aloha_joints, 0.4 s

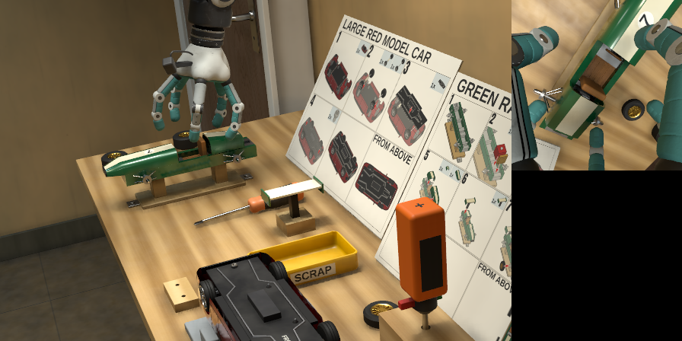R joints -21 36 91 6 67 -55, 539 212 130, -27 1 -96, 28 96 -7, 116, tips 0 -65 146, 62 -20 147, 39 53 147, -39 53 147, -63 -20 146. Torso joints 679. Base. Camera 218 -1226 628, 26 89 -38, 94 -32 -11
[-0.365, 0.627, 1.597, 0.112, 1.170, -0.966, 0.73, 0.000, -0.065, 0.146, 0.062, -0.020, 0.147, 0.039, 0.053, 0.147, -0.039, 0.053, 0.147, -0.063, -0.020, 0.146, 0.679, 0.000, 0.000, 0.000]

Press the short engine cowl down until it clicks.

[-0.314, 0.606, 1.640, 0.099, 1.156, -1.012, 0.74, 0.000, -0.065, 0.146, 0.062, -0.020, 0.147, 0.039, 0.053, 0.147, -0.039, 0.053, 0.147, -0.063, -0.020, 0.146, 0.679, 0.000, 0.000, 0.000]
